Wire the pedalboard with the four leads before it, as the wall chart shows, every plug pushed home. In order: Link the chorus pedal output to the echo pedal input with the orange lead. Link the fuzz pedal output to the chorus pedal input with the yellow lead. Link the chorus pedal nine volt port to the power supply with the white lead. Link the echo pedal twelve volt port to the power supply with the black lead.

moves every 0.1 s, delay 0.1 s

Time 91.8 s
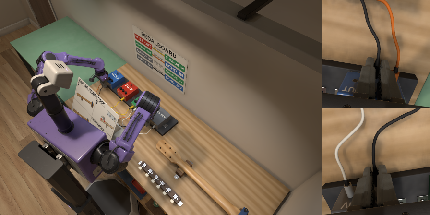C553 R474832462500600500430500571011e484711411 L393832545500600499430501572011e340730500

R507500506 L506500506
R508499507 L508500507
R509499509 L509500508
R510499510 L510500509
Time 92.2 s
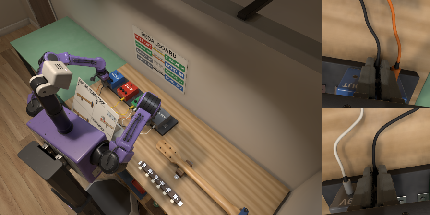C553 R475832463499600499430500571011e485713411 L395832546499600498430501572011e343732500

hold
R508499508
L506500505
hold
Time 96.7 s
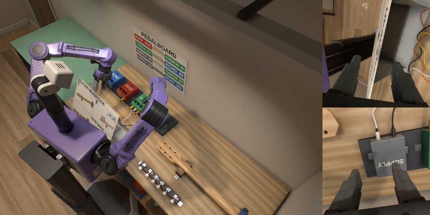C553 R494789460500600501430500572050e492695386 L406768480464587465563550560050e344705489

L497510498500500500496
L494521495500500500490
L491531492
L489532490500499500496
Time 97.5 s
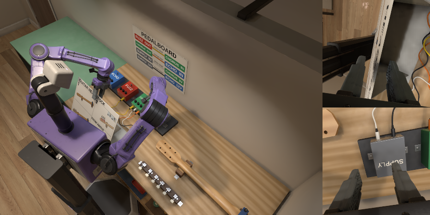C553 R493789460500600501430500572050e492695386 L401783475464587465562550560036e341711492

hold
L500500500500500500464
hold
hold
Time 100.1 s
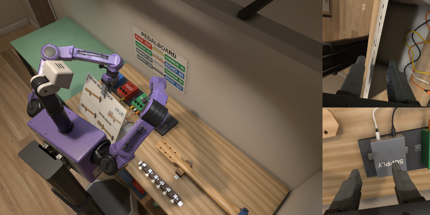C553 R493789460500600501430500572050e492695386 L413784486463586466564550558045e353713493

L500498500
L503491503
L508481507
L513471511e510490493
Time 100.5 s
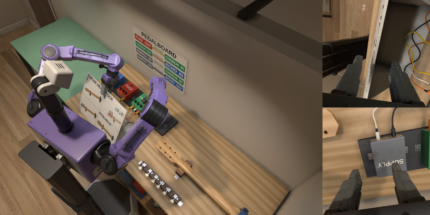C553 R493789460500600501430500572050e492695386 L413783486463586466564551558044e354713493

L516465513e514489491
L518462516
L519463518501500500506
L518470517
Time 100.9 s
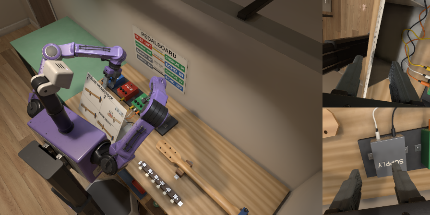C553 R493789460500600501430500572050e492695386 L418771491463586466564550558044e358709490

L514479513
L509489507
hold
L500499501
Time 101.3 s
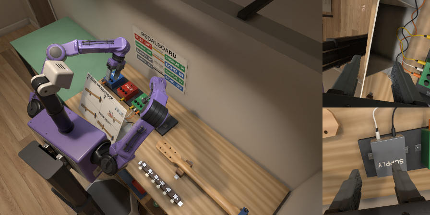C553 R494789460500600501430500572050e492695386 L424763496463587467564550559050e365706487

hold
hold
R497500494 L488500511
R494500487 L476500522
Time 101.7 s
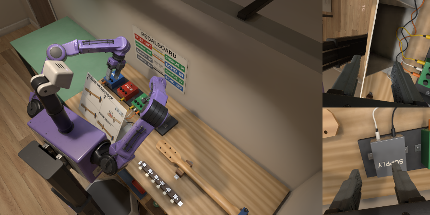C553 R493789460500600501430500572050e492695386 L424762496463587467564550559050e366706486

R490500482 L464500533e473504510
R488499480 L458500537e471506511
R488499479 L456500539
R489499478 L456501540
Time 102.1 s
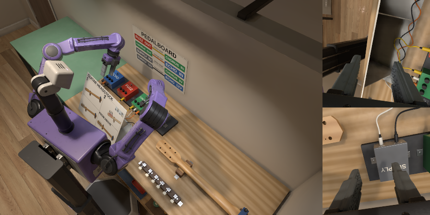C553 R491789455500600501430500572050e491692382 L413762506463587467564550559050e358707489

R490500478499500500500 L458500539
R490500478e499494484 L458500539e483501501
R490500480 L461499536e488497499
R491500483 L466500530500500500500e492497499
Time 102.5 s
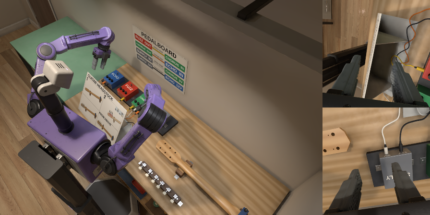C553 R487789447500600500430500572050e490689376 L398763520463587466564550559050e349709491

R494500489 L479500519
hold
hold
L501500500
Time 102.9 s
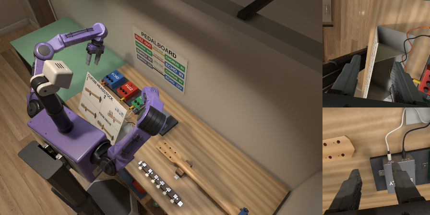C553 R484789443500600500430500572050e490688373 L389763528463587466564550559050e347708491

hold
hold
hold
hold
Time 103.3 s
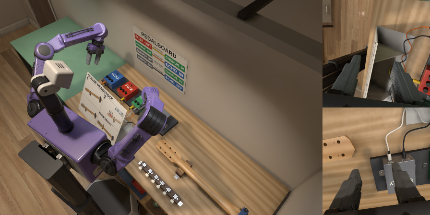C553 R484789443500600500430500572050e490688373 L389763528463587466564550559050e347708491

hold
hold
hold
hold
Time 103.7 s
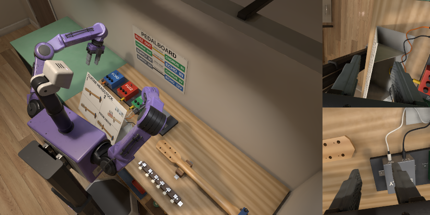C553 R484789443500600500430500572050e490688373 L389763528463587466564550559050e347708491

hold
hold
hold
hold
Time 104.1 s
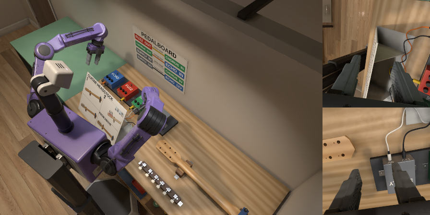C553 R484789443500600500430500572050e490688373 L389763528463587466564550559050e347708491

done
